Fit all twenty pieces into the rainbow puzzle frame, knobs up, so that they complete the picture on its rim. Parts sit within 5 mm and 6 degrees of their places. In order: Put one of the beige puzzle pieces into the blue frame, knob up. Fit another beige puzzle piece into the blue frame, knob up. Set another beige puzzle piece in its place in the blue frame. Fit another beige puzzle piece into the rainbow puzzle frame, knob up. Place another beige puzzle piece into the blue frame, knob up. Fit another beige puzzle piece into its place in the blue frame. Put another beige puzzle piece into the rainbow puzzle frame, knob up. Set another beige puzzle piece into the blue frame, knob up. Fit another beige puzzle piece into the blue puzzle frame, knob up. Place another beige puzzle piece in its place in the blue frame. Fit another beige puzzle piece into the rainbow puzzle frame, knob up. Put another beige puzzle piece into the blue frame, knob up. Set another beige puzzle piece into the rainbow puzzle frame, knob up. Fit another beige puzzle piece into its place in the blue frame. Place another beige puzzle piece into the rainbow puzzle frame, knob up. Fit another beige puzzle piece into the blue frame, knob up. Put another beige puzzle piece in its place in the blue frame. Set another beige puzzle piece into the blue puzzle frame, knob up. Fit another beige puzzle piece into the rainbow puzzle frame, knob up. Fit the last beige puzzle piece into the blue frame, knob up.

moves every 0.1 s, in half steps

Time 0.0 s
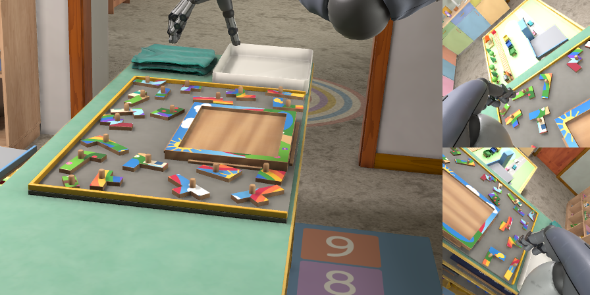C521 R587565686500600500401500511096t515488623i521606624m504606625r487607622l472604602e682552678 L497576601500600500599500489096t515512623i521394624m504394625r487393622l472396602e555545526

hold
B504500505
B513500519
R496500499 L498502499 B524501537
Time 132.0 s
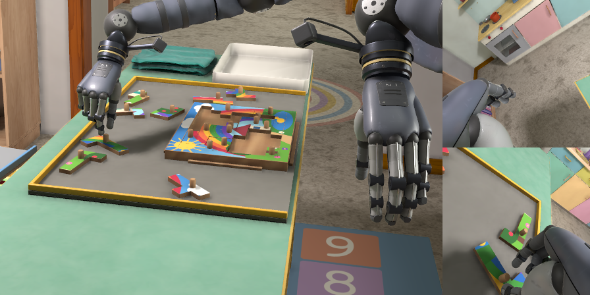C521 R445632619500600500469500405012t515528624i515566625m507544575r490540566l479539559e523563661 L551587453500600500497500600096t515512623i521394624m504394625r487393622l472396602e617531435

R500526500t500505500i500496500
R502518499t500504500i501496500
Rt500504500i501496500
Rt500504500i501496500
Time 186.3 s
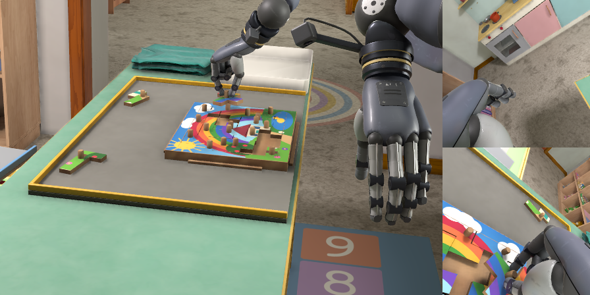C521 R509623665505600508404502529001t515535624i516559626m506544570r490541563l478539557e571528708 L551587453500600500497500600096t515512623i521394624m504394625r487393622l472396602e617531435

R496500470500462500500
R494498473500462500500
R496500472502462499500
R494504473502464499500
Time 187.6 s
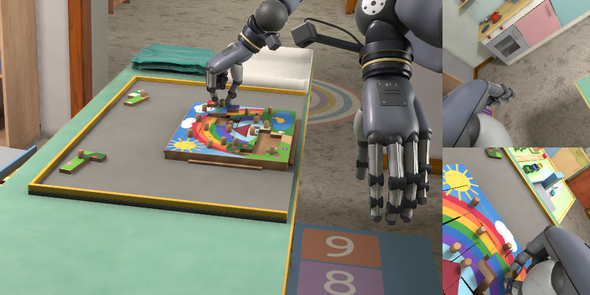C521 R507625655500599511402502481001t515535624i516559626m506544570r490541563l478539557e571530708 L551587453500600500497500600096t515512623i521394624m504394625r487393622l472396602e617531435

R503506503489502505500
R502506501488502508500
R504506501487502506500
R503508503485502506500
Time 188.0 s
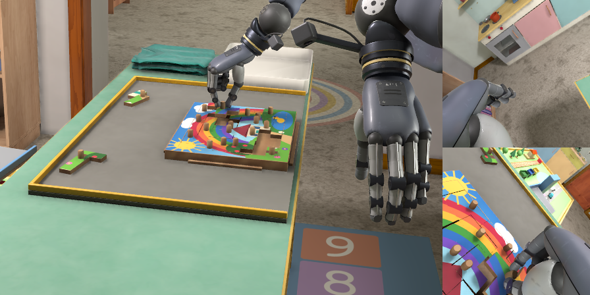C521 R507626655496600502402497483001t515535624i516559626m506544570r490541563l478539557e571528708 L551587453500600500497500600096t515512623i521394624m504394625r487393622l472396602e617531435

R503508503487502506500
R502510501493502504500
R502514499
R502516499
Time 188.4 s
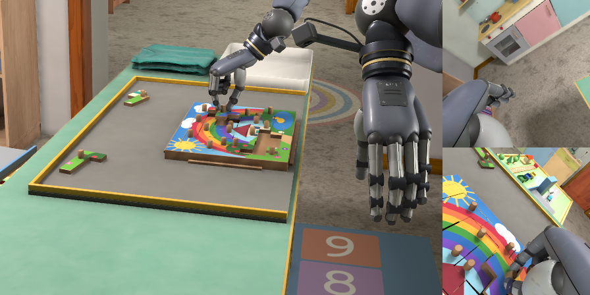C521 R508629655493600496402492484001t515535624i516559626m506544570r490541563l478539557e572528708 L551587453500600500497500600096t515512623i521394624m504394625r487393622l472396602e617531435

R500516500
R499510502
R497502505
hold
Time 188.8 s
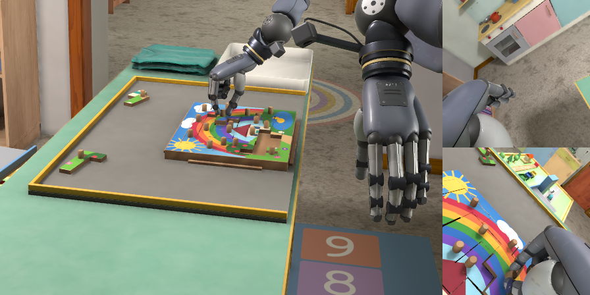C521 R508631656493600496402493484001t515535624i516559626m506544570r490541563l478539557e572530708 L551587453500600500497500600096t515512623i521394624m504394625r487393622l472396602e617531435

R500500500
R500504500
R500508500
R499508498504500499500
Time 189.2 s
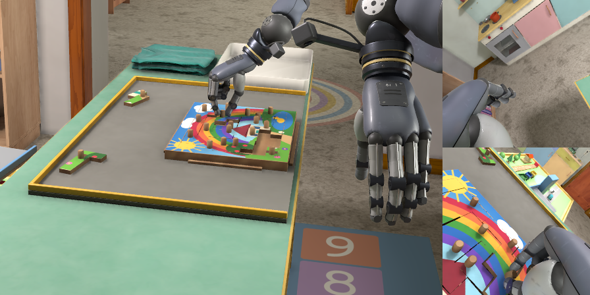C521 R508632656493600496402492484001t515535624i516559626m506544570r490541563l478539557e571531708 L551587453500600500497500600096t515512623i521394624m504394625r487393622l472396602e617531435

R501506496510500497500
R500504494512500499500
R502502493510500499500
hold
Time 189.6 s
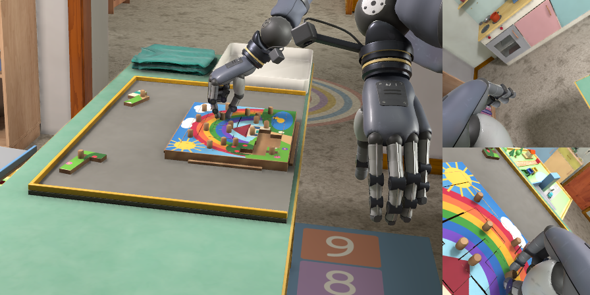C521 R508633655494600503401495484001t515535624i516559626m506544570r490541563l478539557e571535708 L551587453500600500497500600096t515512623i521394624m504394625r487393622l472396602e617531435

R499500498502500499500
hold
R500500500
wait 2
R500502500t500501500i500499500
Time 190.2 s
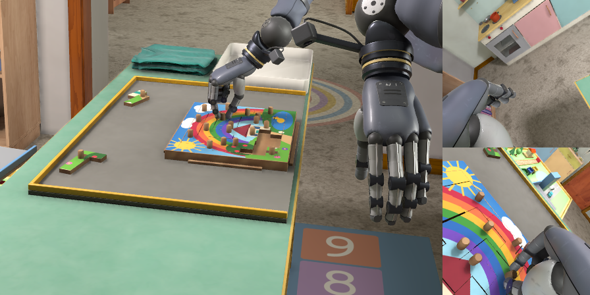C521 R508633655495600504401495484001t515535624i516559626m506544570r490541563l478539557e571535708 L551587453500600500497500600096t515512623i521394624m504394625r487393622l472396602e617531435

Rt501500500i500499500
Rt500498500i500502500
R502498499t500497500i500503500
R502490499t500496500i500504500
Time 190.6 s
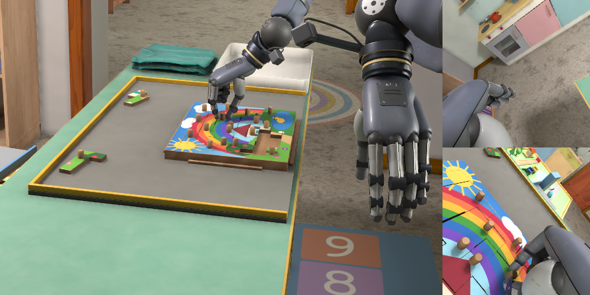C521 R508633654495600504401495484004t515533624i516561626m506544570r490541563l478539557e571535708 L551587453500600500497500600096t515512623i521394624m504394625r487393622l472396602e617531435

R500480500t500492500i499508500m500500501r500500501l500500501
R493468506t500493500m500500502r500500502l500500502
R485464513500498500500m500500502
R468472528499496498500m500500502l501500502
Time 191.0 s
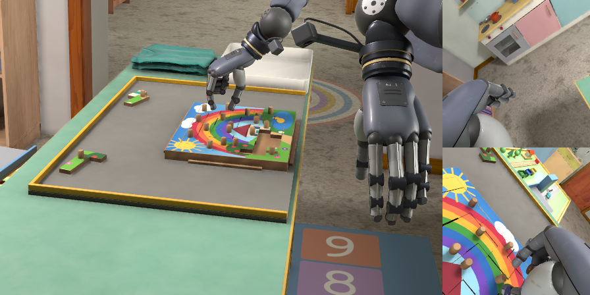C521 R506627656494600504402495483015t515526624i515568626m506544572r490541565l478539558e571529708 L551587453500600500497500600096t515512623i521394624m504394625r487393622l472396602e617531435

R451484545499494498500t500499500r500499501
R434494561499492498500m500500501
R426500569497490497500m500500501
R427500565497492497500
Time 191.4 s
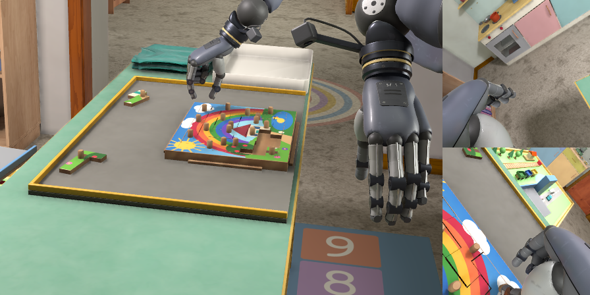C521 R493625668497600503403497477016t515525624i515569626m506544574r491540566l479539559e571528708 L551587453500600500497500600096t515512623i521394624m504394625r487393622l472396602e617531435

R434498559499492498500
R437498558500492500500
R434498559500492500500
R432500561499492498500
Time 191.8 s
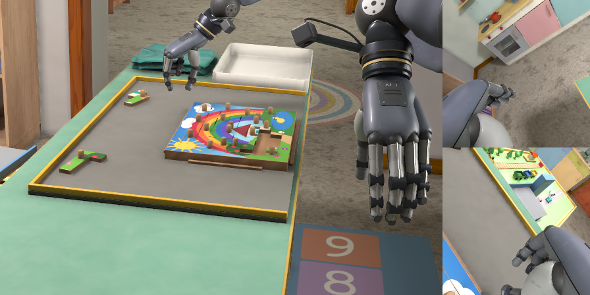C521 R479625681497600502404498473016t515525624i515569626m506544574r491540566l479539559e570538707 L551587453500600500497500600096t515512623i521394624m504394625r487393622l472396602e617531435

R429504564499490498500e471574479
R426508567499490498500e453580468
R427516565499490498500e441578455
R437522558499492498500
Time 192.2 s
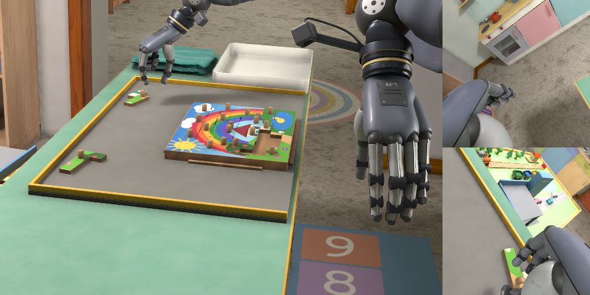C521 R465626694499600500406499467016t515525624i515569626m506544574r491540566l479539559e560555700 L551587453500600500497500600096t515512623i521394624m504394625r487393622l472396602e617531435

R456524542500494500500
R474518526502496499500
R489508513
hold
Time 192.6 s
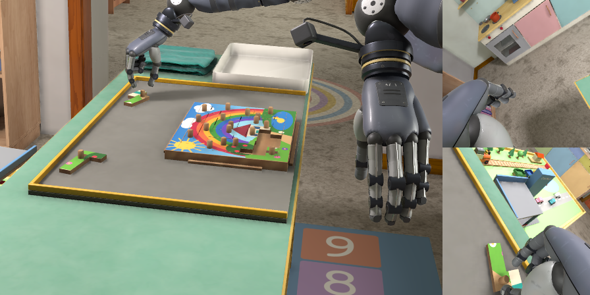C521 R456630701500600499407500463016t515525624i515569626m506544574r491540566l479539559e550562692 L551587453500600500497500600096t515512623i521394624m504394625r487393622l472396602e617531435

hold
hold
hold
R500502500t500501500i500497500
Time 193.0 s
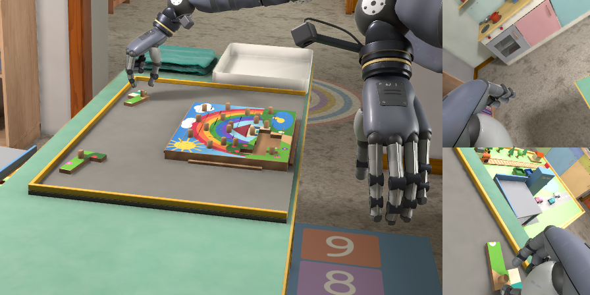C521 R456630701500600500407500463016t515525624i515569626m506544574r491540566l479539559e551562692 L551587453500600500497500600096t515512623i521394624m504394625r487393622l472396602e617531435

R500512500t500505500i500493500
R502524501
R501526502t500505500i501493500
R500520500t500504500i501493500
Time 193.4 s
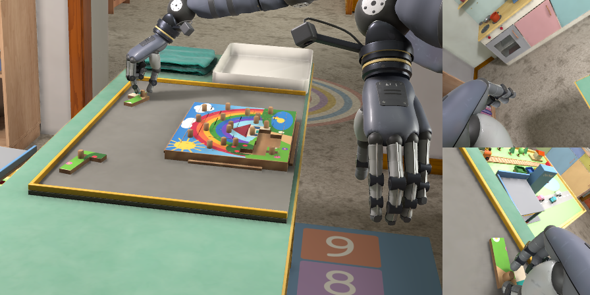C521 R456635702500600500407500463007t515531624i516561626m506544574r491540566l479539559e549564690 L551587453500600500497500600096t515512623i521394624m504394625r487393622l472396602e617531435

R499510498t500504500i501493500
Rt500504500i501493500
R501500502
Rt500504499i501494498m500500499l500500499
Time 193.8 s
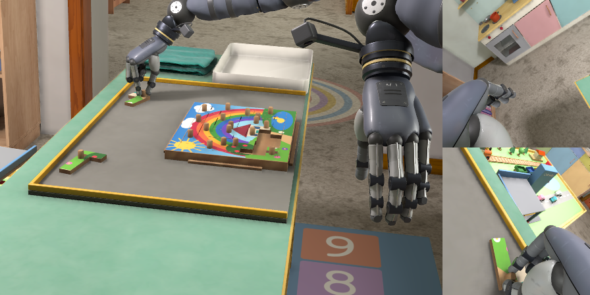C521 R456635701500600500407500463003t515532625i516556627m506544574r491540566l479539559e549565690 L551587453500600500497500600096t515512623i521394624m504394625r487393622l472396602e617531435

Rm500500497r499501498l500500498
Rr500500497
Ri500496498m500500497r500500497l500500498
R502490499t500503499r500500498l500501498
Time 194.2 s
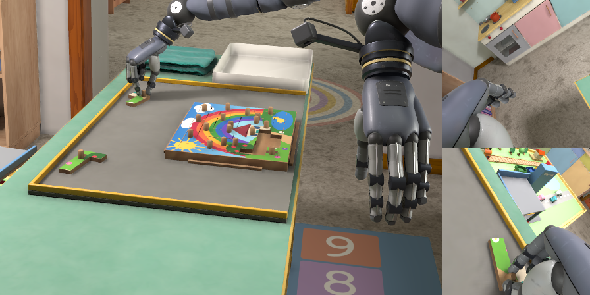C521 R456636701500600500407500463002t515533625i516556626m506544571r490540563l479539557e549565690 L551587453500600500497500600096t515512623i521394624m504394625r487393622l472396602e617531435

R502480499
R505466496t501503499i501497499
R513458488500498500500
R533454472500496500500
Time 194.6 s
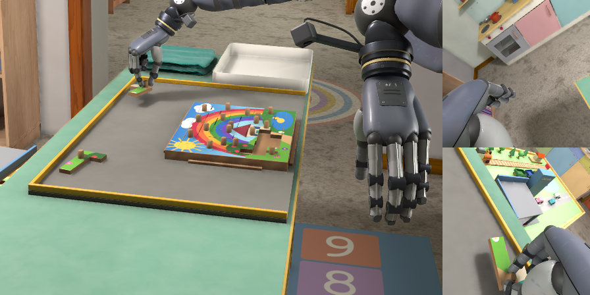C521 R458628700500600501407500462003t515532624i516556626m506544570r490540562l479540556e553561694 L551587453500600500497500600096t515512623i521394624m504394625r487393622l472396602e617531435

R553458453498494501500i500497499
R568472441498492501500l500500501
R578486432500490500500
R581494427500488500500
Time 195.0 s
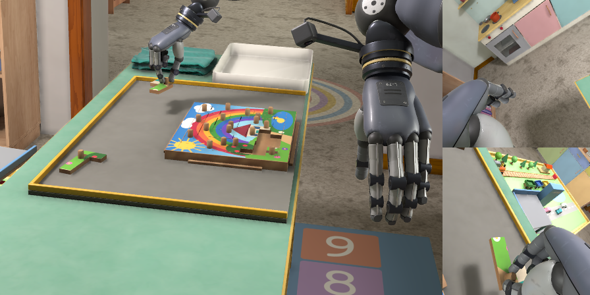C521 R474623686499600501410500456003t515532624i516556626m506544570r490540562l478540557e567548705 L551587453500600500497500600096t515512623i521394624m504394625r487393622l472396602e617531435

R582498424498488501500
R583500426498488499500
R581502429499490498500
R580502431500490500500
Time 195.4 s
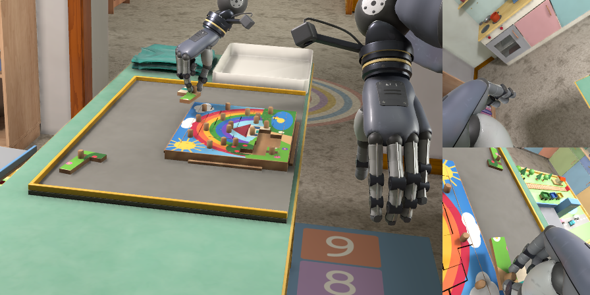C521 R492623671500600501414500449003t515532624i516556626m506544570r490540562l478540557e570529708 L551587453500600500497500600096t515512623i521394624m504394625r487393622l472396602e617531435

R578500432500490500500e501452498
R572500433498490499500m500500501r500500501e511470501
R567498437498490499500
R570500438500492500500
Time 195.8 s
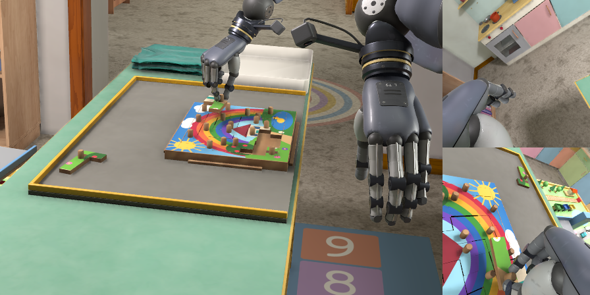C521 R508623656500600501418500442003t515532624i516556626m506544571r490540563l478540557e572521708 L551587453500600500497500600096t515512623i521394624m504394625r487393622l472396602e617531435

R575500435500492500500
R580500429500490500500
R581502429500488500500
R578504432500490500500
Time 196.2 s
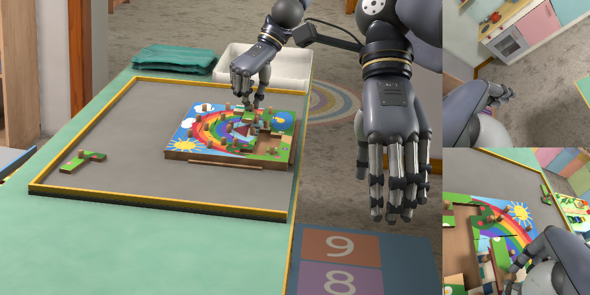C521 R525623641499600501423500436003t515532624i516556626m506544571r490540563l478540557e576522709 L551587453500600500497500600096t515512623i521394624m504394625r487393622l472396602e617531435

R574508437500490500500
R560512447500492500500
R541514463500494500500
R524512481
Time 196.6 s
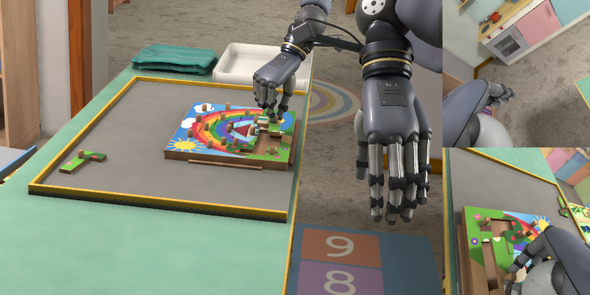C521 R536625631499600501426500433003t515532624i516556626m506544571r490540563l478540557e574528709 L551587453500600500497500600096t515512623i521394624m504394625r487393622l472396602e617531435

R509506493
hold
hold
R498508499503504497500
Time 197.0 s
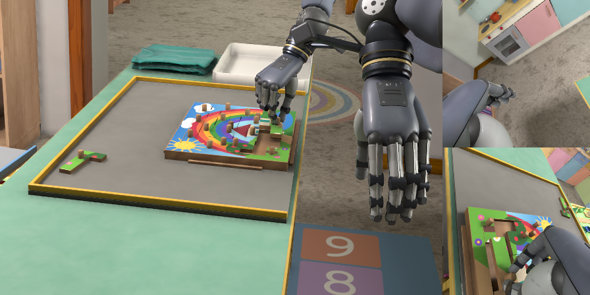C521 R537626631499600501426500433003t515532624i516556626m506544571r490540563l478540557e574529709 L551587453500600500497500600096t515512623i521394624m504394625r487393622l472396602e617531435

R497518497507510496500
R499520496505508496500
R499516498
R500512500
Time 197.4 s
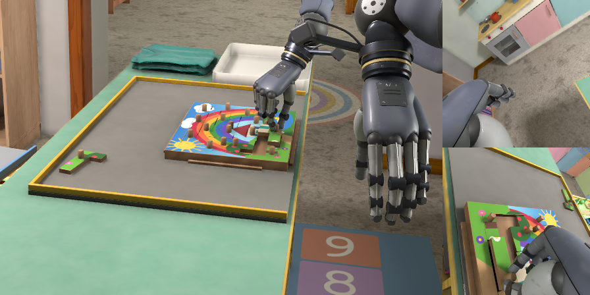C521 R536630630501600504423504436003t515532624i516556626m506544571r490540563l478540557e572534708 L551587453500600500497500600096t515512623i521394624m504394625r487393622l472396602e617531435

R502510499
R500510500
R501510502
R502508501
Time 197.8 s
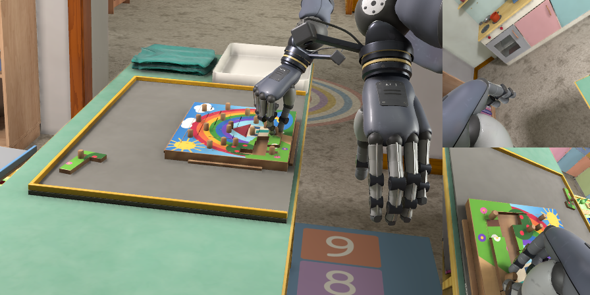C521 R536632630501600504423504436002t515533624i516556626m506544571r490540563l478540557e571536708 L551587453500600500497500600096t515512623i521394624m504394625r487393622l472396602e617531435

R502508501
R501504502
hold
R500500500
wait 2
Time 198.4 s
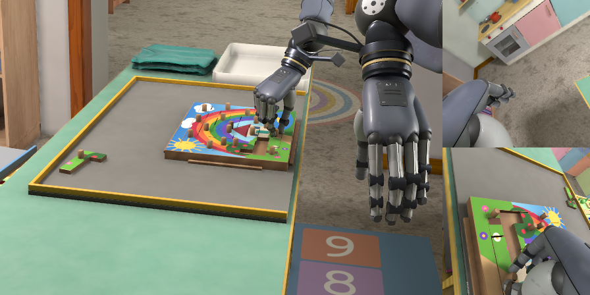C521 R537633630501600504423504436002t515533624i516556626m506544571r490540563l478540557e571536708 L551587453500600500497500600096t515512623i521394624m504394625r487393622l472396602e617531435

R502502499t500501500i500498500
Rt500501500i500500501
R500500500t500499500i500501500
R500498500t500497500i500503500
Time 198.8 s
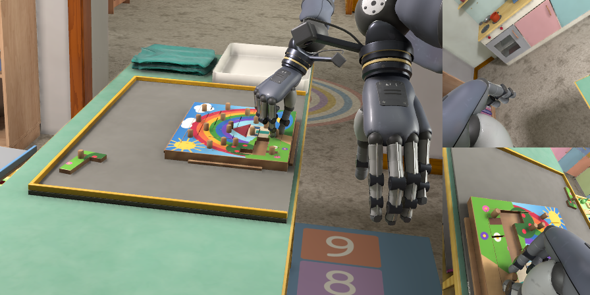C521 R537633630501600504423504436004t515532625i516557627m506544571r490540563l478540557e571537708 L551587453500600500497500600096t515512623i521394624m504394625r487393622l472396602e617531435

R500490500t500496500i499504499
R498480501t500492500i499511499m500500501r500500501l500500501
R493470498500502500500t500494500m500500502r500500502
R482466495500506500500t500497500i500508500r500500502l500500501
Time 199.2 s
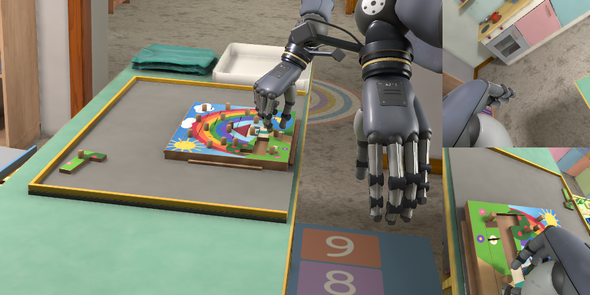C521 R536629630501600504423504436015t515525625i515566625m506544572r490540564l478540558e572534708 L551587453500600500497500600096t515512623i521394624m504394625r487393622l472396602e617531435

R458472485500514500500m500500502r500500502
R435482477500522500500i500501500l501500501
R415492470500528500500
R401498468501532502500l500499501
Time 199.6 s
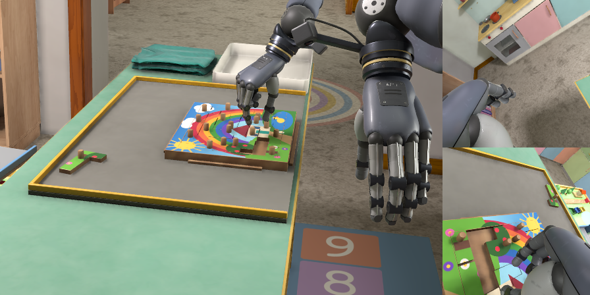C521 R523625626502600503414504449017t515525625i515569625m506544574r490540566l479540559e567541706 L551587453500600500497500600096t515512623i521394624m504394625r487393622l472396602e617531435

R398500465499536502500l500499501
R398500463499536502500e437570456
R398500463499534502500
R398500465501534502500
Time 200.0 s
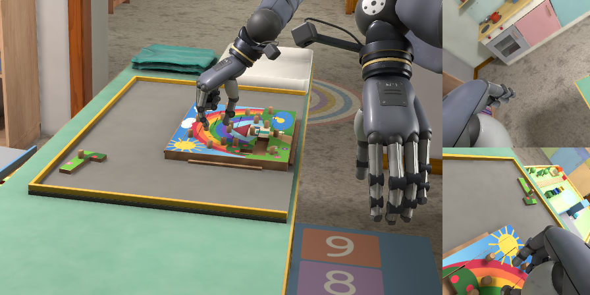C521 R501625618502600502404502473017t515525625i515569625m506544574r490540566l478539560e554557697 L551587453500600500497500600096t515512623i521394624m504394625r487393622l472396602e617531435

R400500464501534502500
R398498465499534502500
R398498465499534502500
R398500465501534502500e439530418
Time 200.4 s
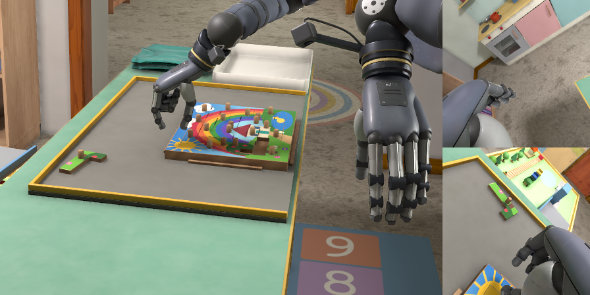C521 R478625610502600501400502499017t515525625i515569625m506544574r490540566l478539560e541568681 L551587453500600500497500600096t515512623i521394624m504394625r487393622l472396602e617531435

R400500464501536502500e440522413
R398500465501536504500e442518408
R398502465501534504500e447512403
R398506465499534504500e450504398
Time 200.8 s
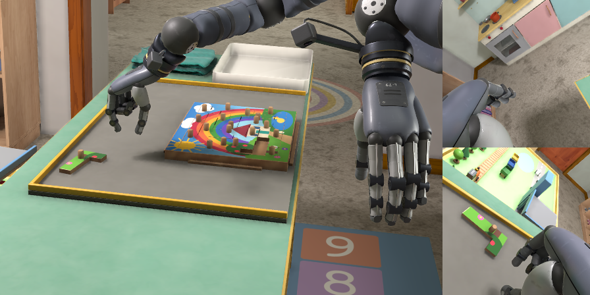C521 R456625602502600500403501526017t515525625i515569625m506544574r490540566l478539560e528572661 L551587453500600500497500600096t515512623i521394624m504394625r487393622l472396602e617531435

R405514467499532504500
R416522470501528502500
R438522480501520502500
R464518490501512504500
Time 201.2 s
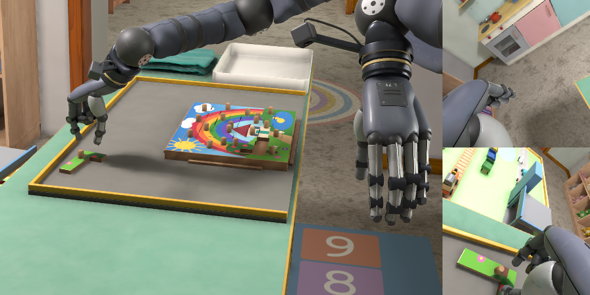C521 R438629595501600500411501545017t515525625i515569625m506544574r490540566l478539560e520571639 L551587453500600500497500600096t515512623i521394624m504394625r487393622l472396602e617531435

R483510499501506504500
hold
hold
hold
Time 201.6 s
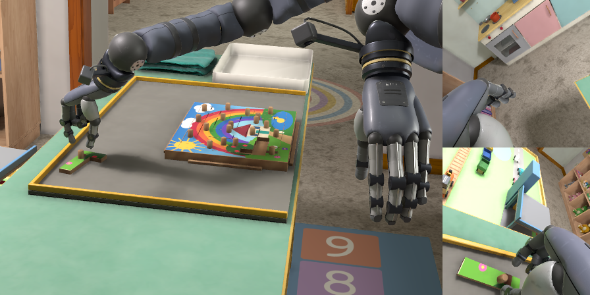C521 R436630595500600500412500548017t515525625i515569625m506544574r490540566l478539560e519571636 L551587453500600500497500600096t515512623i521394624m504394625r487393622l472396602e617531435

R500514500t500505500i500496500
R499526498t500506500i500495500
R499528498i500495500
R500520500t500505500i500495500
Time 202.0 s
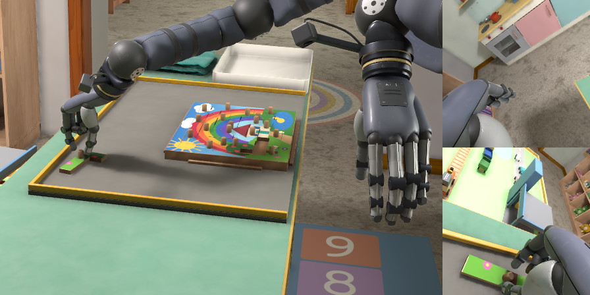C521 R436634595500600500412500547009t515530625i515564625m506544574r490540566l478539560e520572634 L551587453500600500497500600096t515512623i521394624m504394625r487393622l472396602e617531435

R501512502t500505500i500495500
Rt500505500i500495500
Rt500505500i501495500
Rt500505500i501495500
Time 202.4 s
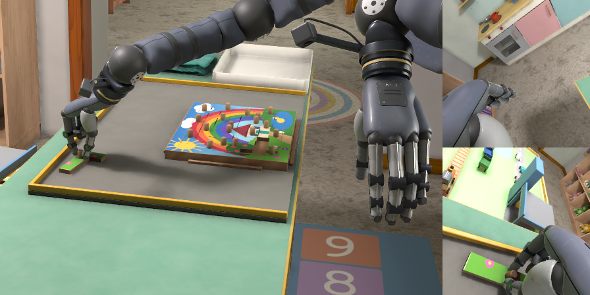C521 R436636595500600500412500547002t515535625i516559626m506544574r490540566l478539560e520573633 L551587453500600500497500600096t515512623i521394624m504394625r487393622l472396602e617531435

Rt500503499i501496499
Rt500504498i500496498m500500498r500500498l500500498
R500498500m500500497r500500497
R500490500t500503499i500497499m500500497l501500497
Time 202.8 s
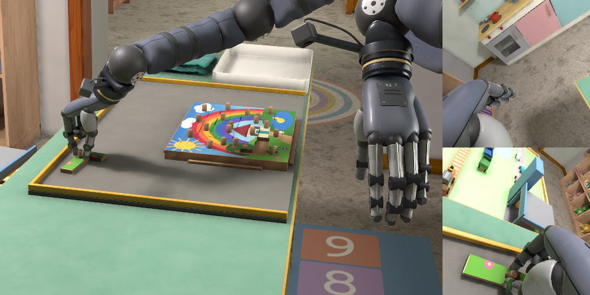C521 R436636595500600500412500547001t515535624i516558625m507544572r490540564l478539558e520573634 L551587453500600500497500600096t515512623i521394624m504394625r487393622l472396602e617531435

R500480500r500501498l501501498
R502466501500498500500
R507458502500492500500t501503499i500498499
R516456504500484500500
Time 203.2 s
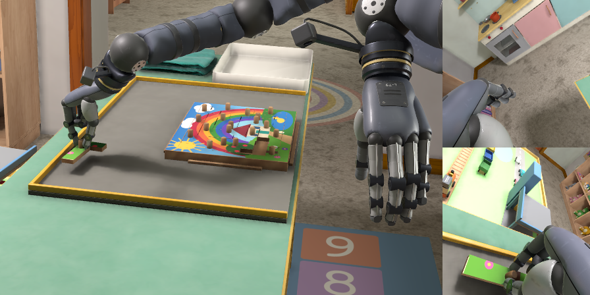C521 R437629595500600500411500545002t515535624i516558626m507544571r490541562l479540556e520571637 L551587453500600500497500600096t515512623i521394624m504394625r487393622l472396602e617531435

R524460505500476500500e504488557
R531472508499468498500
R535486507499464498500
R537496506498464499500
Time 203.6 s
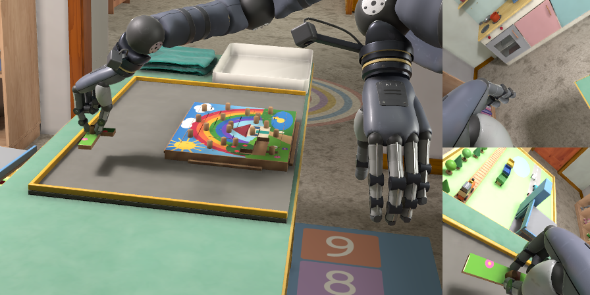C521 R443623596500600500403500524002t515535624i516559625m507544571r490541562l479540556e522570650 L551587453500600500497500600096t515512623i521394624m504394625r487393622l472396602e617531435

R535498507498462501500
R536498508500462500500
R538500508499462498500
R535500507499462498500
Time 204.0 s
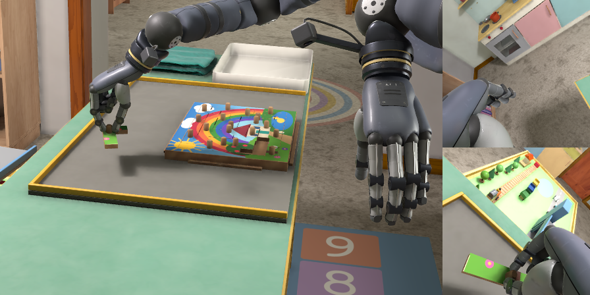C521 R451623598500600500400500495002t515535624i516559625m507544571r490541562l479540556e527569662 L551587453500600500497500600096t515512623i521394624m504394625r487393622l472396602e617531435

R535500507500462500500
R535500507498462501500t500502500l500500501
R536500508498464499500
R538500508499464498500e515478539
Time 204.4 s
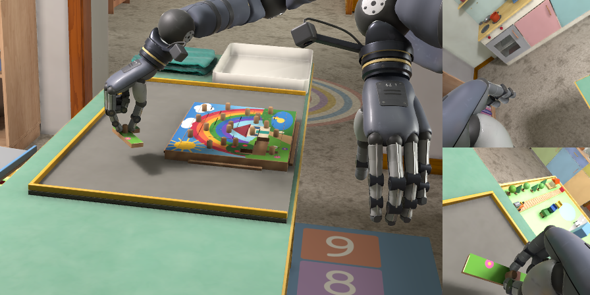C521 R459623599500600499405500467002t515535625i516559625m507544571r490541562l479540557e531567671 L551587453500600500497500600096t515512623i521394624m504394625r487393622l472396602e617531435

R537500506500462500500
R535500507500462500500
R535500507499462498500
R535498507499462498500
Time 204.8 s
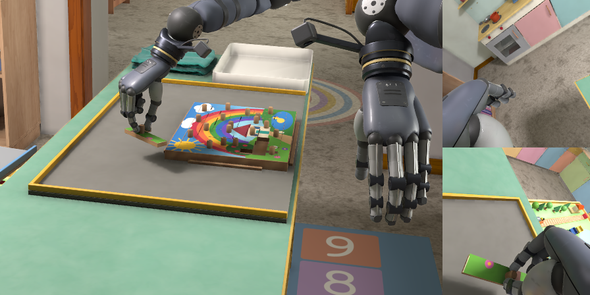C521 R467623601500600500419500442002t515535625i516559625m507544571r490541562l479540557e534563678 L551587453500600500497500600096t515512623i521394624m504394625r487393622l472396602e617531435

R536500508500462500500
R536500508498462501500
R537500506498462499500
R537500506499462498500
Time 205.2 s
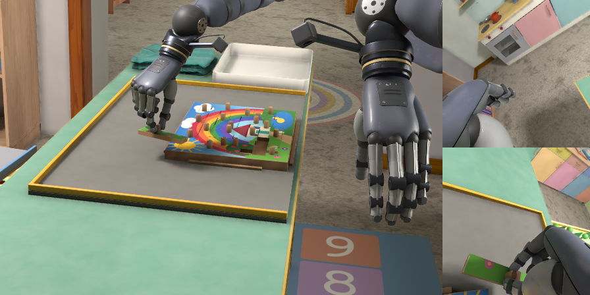C521 R475623602500600499439500421002t515535625i516559625m507544571r490541562l479540557e537560683 L551587453500600500497500600096t515512623i521394624m504394625r487393622l472396602e617531435

R536500508500462500500
R536500508500462500500
R537500506499462498500
R537500506499462498500
